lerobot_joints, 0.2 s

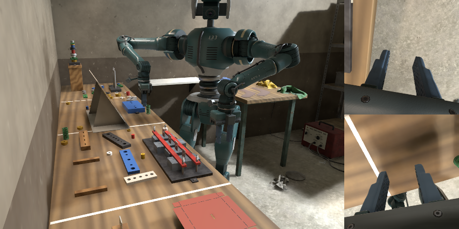R joints 97 70 -124 135 -110 69 110, 294 -268 955, 1 -1 -100, -68 -74 0, 40. L joints 88 51 -110 88 89 -68 -88, 494 305 937, 0 0 -100, -82 58 0, 36. Torso joints 498. Base. Camera 1417 662 1344, -80 -52 -30, -55 83 1
{"right_j1.pos": 96.8, "right_j2.pos": 70.5, "right_j3.pos": -124.3, "right_j4.pos": 135.4, "right_j5.pos": -109.7, "right_j6.pos": 69.4, "right_j7.pos": 110.5, "right_grip.pos": 36, "left_j1.pos": 87.5, "left_j2.pos": 50.8, "left_j3.pos": -109.8, "left_j4.pos": 87.5, "left_j5.pos": 89.4, "left_j6.pos": -68.2, "left_j7.pos": -88.3, "left_grip.pos": 32, "t1.pos": 497.8, "forward.pos": 0.0, "left.pos": 0.0, "turn_left.pos": 0.0}

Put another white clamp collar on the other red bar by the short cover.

{"right_j1.pos": 97.4, "right_j2.pos": 85.7, "right_j3.pos": -125.9, "right_j4.pos": 138.4, "right_j5.pos": -112.4, "right_j6.pos": 71.8, "right_j7.pos": 100.4, "right_grip.pos": 36, "left_j1.pos": 87.5, "left_j2.pos": 50.8, "left_j3.pos": -109.8, "left_j4.pos": 87.6, "left_j5.pos": 89.3, "left_j6.pos": -68.1, "left_j7.pos": -88.2, "left_grip.pos": 32, "t1.pos": 497.8, "forward.pos": -0.1, "left.pos": -0.2, "turn_left.pos": 0.0}
